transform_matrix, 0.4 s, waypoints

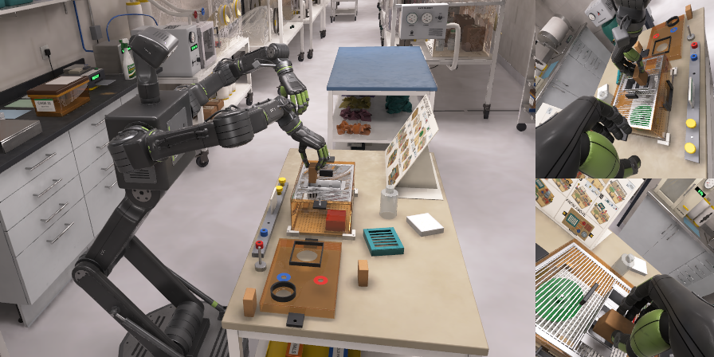R 518 81 1012, 0 2 -100, 100 7 0, 19, tips 14 29 124, 21 64 126, 4 63 125, -13 61 121, -27 62 109. L 414 309 1112, 0 0 -100, -64 77 0, 31, tips 15 -24 125, 21 -70 126, 4 -70 125, -12 -70 122, -28 -73 109. Base. Camera 676 -1355 1665, -19 88 -44, 98 19 -5
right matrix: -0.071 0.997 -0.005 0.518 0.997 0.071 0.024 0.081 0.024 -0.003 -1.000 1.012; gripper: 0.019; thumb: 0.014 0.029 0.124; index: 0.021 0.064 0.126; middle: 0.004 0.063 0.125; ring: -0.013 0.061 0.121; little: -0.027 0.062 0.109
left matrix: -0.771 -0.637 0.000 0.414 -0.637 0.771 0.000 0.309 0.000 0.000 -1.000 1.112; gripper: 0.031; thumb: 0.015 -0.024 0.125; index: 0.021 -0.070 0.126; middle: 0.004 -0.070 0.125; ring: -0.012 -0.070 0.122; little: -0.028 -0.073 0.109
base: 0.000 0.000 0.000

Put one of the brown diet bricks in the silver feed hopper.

right matrix: -0.072 0.997 0.005 0.517 0.996 0.071 0.057 0.080 0.057 0.009 -0.998 0.995; gripper: 0.004; thumb: 0.015 0.044 0.120; index: 0.021 0.057 0.123; middle: 0.004 0.060 0.123; ring: -0.013 0.059 0.120
left matrix: -0.771 -0.637 0.000 0.414 -0.637 0.771 0.001 0.308 -0.001 0.001 -1.000 1.113; index: 0.021 -0.069 0.126
